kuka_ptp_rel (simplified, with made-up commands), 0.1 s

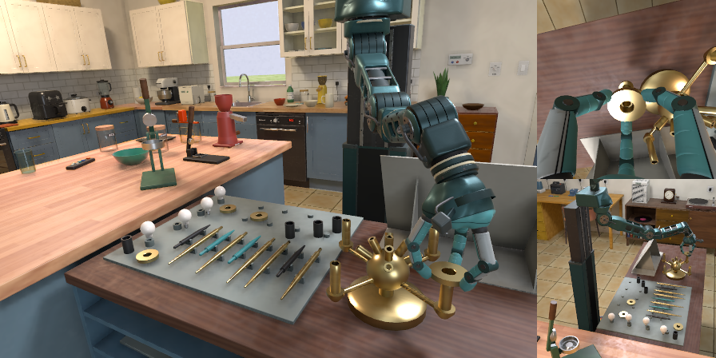R joints -24 60 43 17 -66 153, 651 290 151, 1 -1 -100, -65 -76 0, 49, tips 0 -32 152, 28 16 152, -29 17 152. Torso joints 745. Base. Camera 1202 289 481, -82 -48 -31, -49 87 -6

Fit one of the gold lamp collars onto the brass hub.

PTP_REL {A1 -0.01, A2 -0.08, A3 -1.46, A4 0.20, A5 1.47, A6 -0.49}
GRIP(34.4)
